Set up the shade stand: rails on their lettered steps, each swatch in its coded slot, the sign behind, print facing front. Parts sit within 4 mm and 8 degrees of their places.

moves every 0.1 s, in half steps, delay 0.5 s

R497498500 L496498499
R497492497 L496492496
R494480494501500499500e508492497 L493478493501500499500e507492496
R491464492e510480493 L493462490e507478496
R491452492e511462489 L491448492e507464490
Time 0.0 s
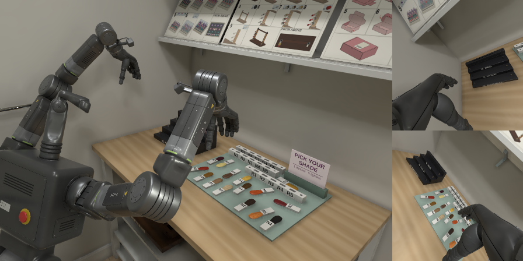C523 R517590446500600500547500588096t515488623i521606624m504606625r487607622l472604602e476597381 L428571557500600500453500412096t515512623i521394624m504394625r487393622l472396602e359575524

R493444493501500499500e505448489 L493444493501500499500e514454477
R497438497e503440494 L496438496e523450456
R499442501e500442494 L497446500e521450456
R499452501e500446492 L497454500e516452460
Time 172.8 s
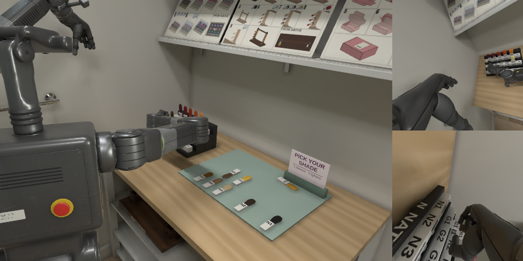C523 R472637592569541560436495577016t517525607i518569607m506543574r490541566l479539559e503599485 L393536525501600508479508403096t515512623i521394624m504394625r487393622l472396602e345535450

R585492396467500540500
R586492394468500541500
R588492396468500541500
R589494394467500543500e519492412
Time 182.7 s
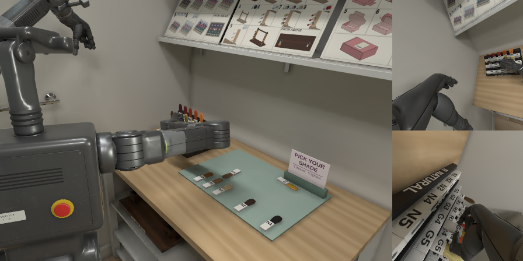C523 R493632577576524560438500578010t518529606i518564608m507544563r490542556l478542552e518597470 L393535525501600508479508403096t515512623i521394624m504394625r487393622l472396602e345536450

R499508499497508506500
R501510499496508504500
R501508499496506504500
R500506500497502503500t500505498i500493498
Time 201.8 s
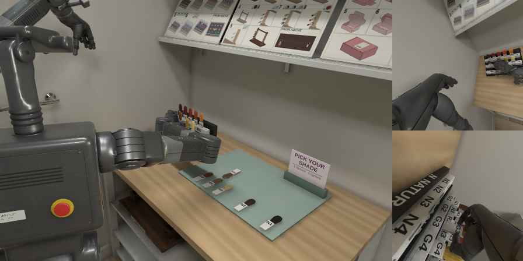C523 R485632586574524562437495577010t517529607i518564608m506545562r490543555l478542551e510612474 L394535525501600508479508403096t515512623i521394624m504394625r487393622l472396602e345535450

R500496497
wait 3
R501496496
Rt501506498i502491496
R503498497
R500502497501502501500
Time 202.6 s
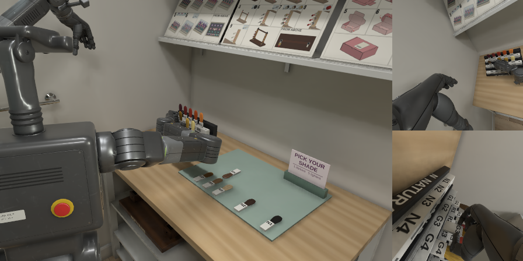C523 R485632586574524563437494577010t517529607i518564608m506545562r490543555l478542551e511612474 L393535525501600508479508403096t515512623i521394624m504394625r487393622l472396602e345535450

R500504497501504501500
R499506499500504500500
R499506499499504501500
R499506499497506503500
R501506499497508506500
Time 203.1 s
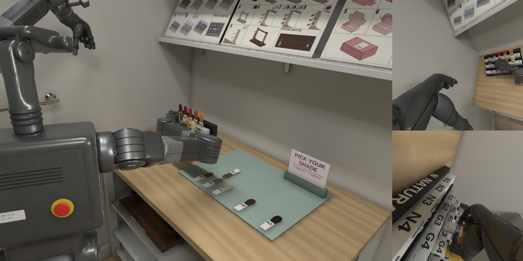C523 R486632586574524563437494577010t518529607i518563608m506545562r490543555l478542551e511612474 L393535525501600508479508403096t515512623i521394624m504394625r487393622l472396602e345535450

R501506499497508506500
R500506500497508506500
R499508499496506504500
R499508499496506504500
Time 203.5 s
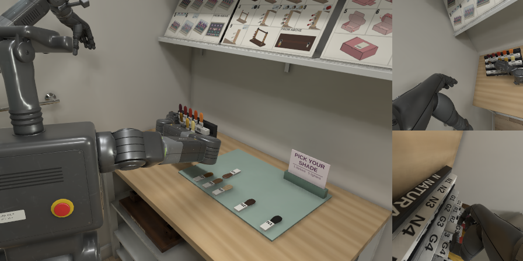C523 R486634586575525560439494579010t518529607i518563608m506545562r490543555l478542551e510613474 L393535525501600508479508403096t515512623i521394624m504394625r487393622l472396602e345535450

R500508497
R500506497497502503500t500504498i501495497
Rt500501500i500499500
Rt500499500i500501500
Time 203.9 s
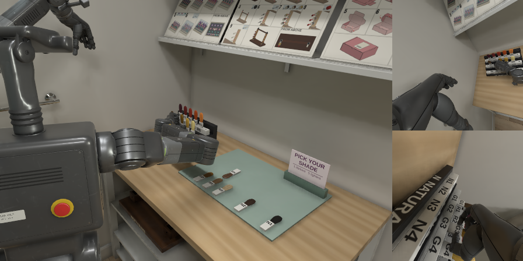C523 R486636586578530556444493582010t518529607i518563608m506545562r490543555l478542551e508615475 L393535525501600508479508403096t515512623i521394624m504394625r487393622l472396602e345535450

R497498497t500498500i500501500
R496498496t500497500i500502500
Rt500497500i500503500
R496496496t500497500i500504500
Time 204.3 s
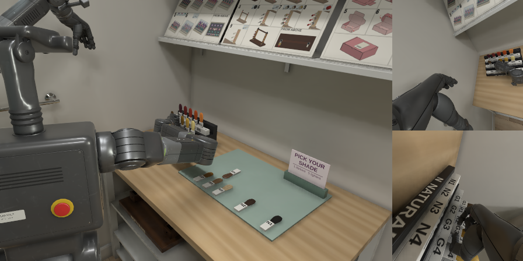C523 R486638586578533553445494584010t518529607i518563608m506545562r490543555l478542551e507615476 L393536525501600508479508403096t515512623i521394624m504394625r487393622l472396602e345535450

R494494494t499498499i499504499m500499504r500498504l500499503
R493494493t499500499i499502499m500499506
Rm500500507r500498507l501498506
Rm500500506r500500504l500499503
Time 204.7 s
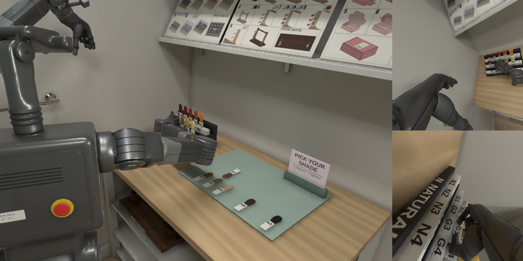C523 R486638585578533553446494584014t518526607i518565608m506545562r490543555l478542551e507615476 L393535525501600508479508403096t515512623i521394624m504394625r487393622l472396602e345535450

Rm500500505r500500504l500500503
Rm500500504l500500502
R499496496r500500502
R487494485m500500501
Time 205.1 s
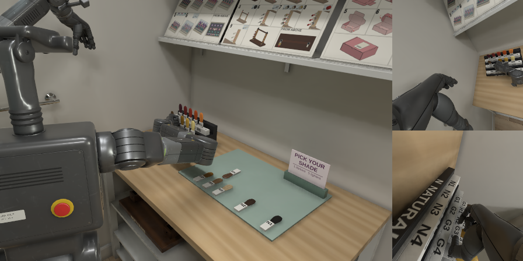C523 R485638585578533553445494584017t517524607i517569608m506544567r490542559l478541554e507615476 L393535525501600508479508403096t515512623i521394624m504394625r487393622l472396602e345535450

R476490471500500503500r500499501l501500501e510492496
R482492444493498513500
R505496418483496526500r500499501
R528502394474496539500l500499501
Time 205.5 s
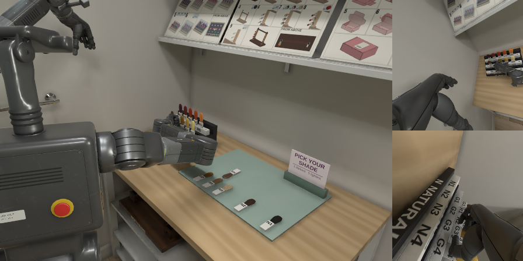C523 R485638585578533553446494584017t517525606i517569607m506544573r490541564l478540558e507615476 L393535525501600508479508403096t515512623i521394624m504394625r487393622l472396602e345535450

R539506382468494547500
R544508381464494551500
R542510385461494554500
R538508395461494554500
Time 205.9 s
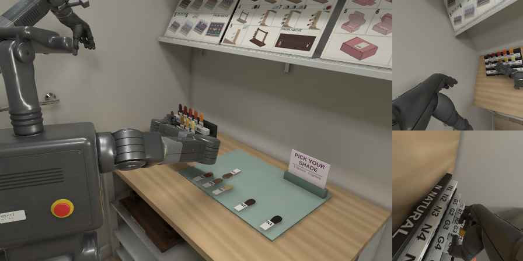C523 R482638577575539553445493583017t517525606i517569607m506544574r490540565l479540559e510614475 L393536525501600507479508403096t515512623i521394624m504394625r487393622l472396602e345536450

R537508399461494554500
R534506410465496550500
R530504423471496541500e503430442
R529504433472496537500e504460450
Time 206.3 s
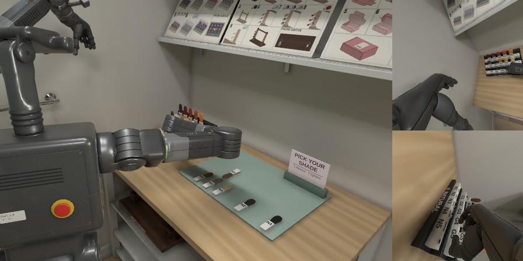C523 R490641555556570544443494582017t517525606i517569607m506544574r490540566l479539560e526598458 L394535525501600508479508403096t515512623i521394624m504394625r487393622l472396602e345535450

R530506432474496536500e505486452
R533510426471496539500e509508445
R533512418469496540500e509520448
R536512409467494543500
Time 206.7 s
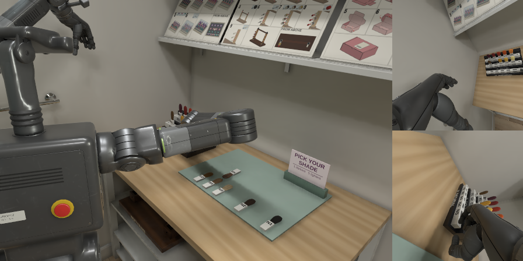C523 R496644535527593525442495581017t517525606i517569607m506544574r490540566l479539560e532576441 L393535525501600508479508403096t515512623i521394624m504394625r487393622l472396602e345536450

R538516400467494543500
R534520408472496537500
R526526428478496529500
R514528457486498517500
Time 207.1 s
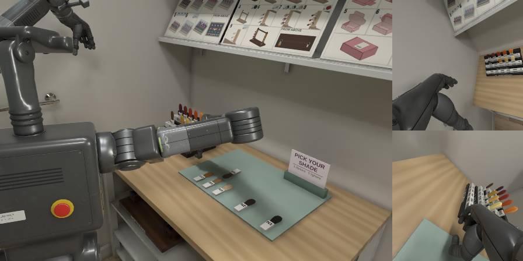C523 R501647521502600506441496581017t517525606i517569607m506544574r490540566l479539560e533572430 L393536525501600508479508403096t515512623i521394624m504394625r487393622l472396602e345536450

R505528483493498507500
R500518497
hold
hold
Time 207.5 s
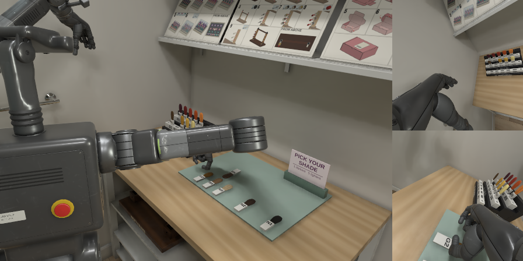C523 R507650502476596486439496579017t517525606i517569607m506544574r490540566l479539560e534574421 L394535525501600508479508403096t515512623i521394624m504394625r487393622l472396602e345535450

hold
R497506497497500500500
R496516499
R497522500
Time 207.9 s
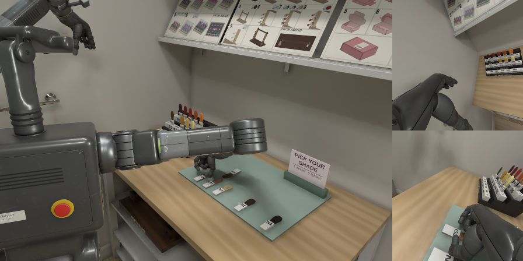C523 R509655498471594482439497579017t517525606i517569607m506544574r490540566l479539560e534576421 L393535525501600508479508403096t515512623i521394624m504394625r487393622l472396602e345535450

R499518501t500503500i500497500
R497512503t500502499i500498499l500500499
R493506504t500502500i500498500l500501500
R493502504t500501500i500499500
R494502503t500503499i500496499m500500498r500500498l500500498
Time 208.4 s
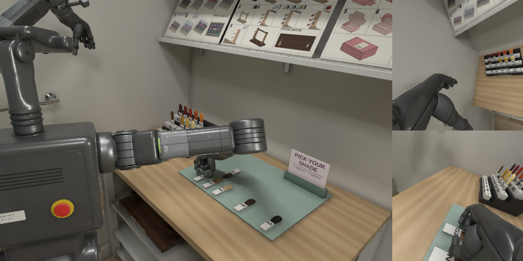C523 R508657498471594481439498579017t517525606i517569607m506544574r490540566l479539560e534577422 L393535525501600508479508403096t515512623i521394624m504394625r487393622l472396602e345535450

Rt500499500i500499500m500500501r499500500l501500500
R497500500t500499501m500500501
Rt500499501i499502501r500500501l500500501
Rt501504500i500501500
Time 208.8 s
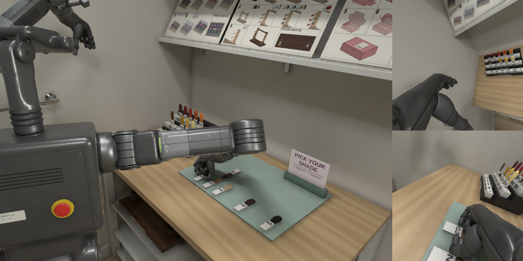C523 R508660499471594481439498579014t517527606i517567607m506544574r490540566l479539559e534578424 L394535525501600508479508403096t515512623i521394624m504394625r487393622l472396602e345535450

Rt500505500
hold
Rt500499500i500499500
Rt500501499i500496499m500500499r500500499l501500499
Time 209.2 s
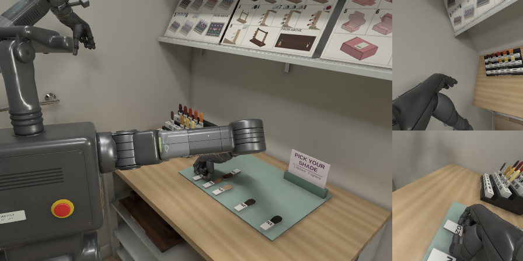C523 R507661499471594481439498579012t517527606i517566607m506544574r490540565l479539559e534578425 L393535525501600508479508403096t515512623i521394624m504394625r487393622l472396602e345535450

Rt501504498i501493498m500500497r500500497l501500497
R499494499t501506497
R499490499t501507497i501494498m500500497r500500497l501500497
R499484499m500500497r500500497l501500498
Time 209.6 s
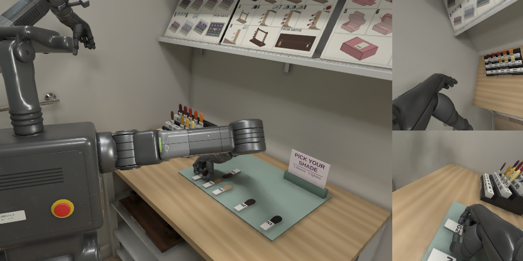C523 R507661499471594480439498579010t517531607i517567607m506544574r490540566l478539559e534578425 L393535525501600508479508403096t515512623i521394624m504394625r487393622l472396602e345535450

R499478499m500500497l500500498
R499474499m500500497r500500497l500500498
R497474500
R497480500i501493497m500500497r500501497l500501498
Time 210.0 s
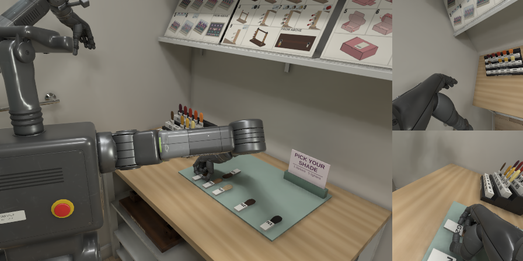C523 R507661499471594481439498579009t518530606i518565607m506544572r490540563l479539557e534578425 L393535525501600508479508403096t515512623i521394624m504394625r487393622l472396602e345535450

R497488500
Rm500500497l500501498
Rr499501499
hold
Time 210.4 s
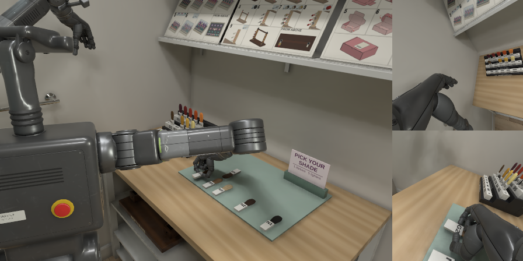C523 R507657499471594481439498579009t518530606i517565608m506544568r490540560l479539554e534577423 L393535525501600508479508403096t515512623i521394624m504394625r487393622l472396602e345535450

Rm500501498r499501499l500501499
hold
hold
R499498501r500502499
